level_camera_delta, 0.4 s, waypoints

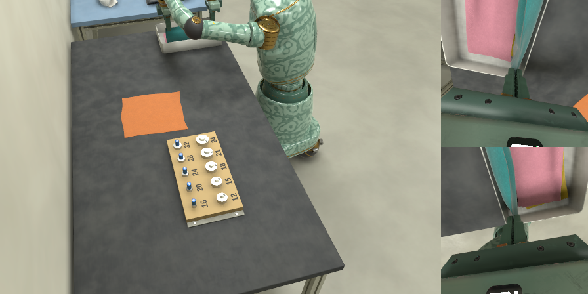R -38 958 1778, -1 100 -1, -27 1 96, 2. L -249 957 1719, 1 100 0, 27 0 -96, 3. Base. Camera 1078, 0 72 69, 100 0 0

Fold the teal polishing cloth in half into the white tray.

R492531529500500500498 L492531530500500500502 B500500500
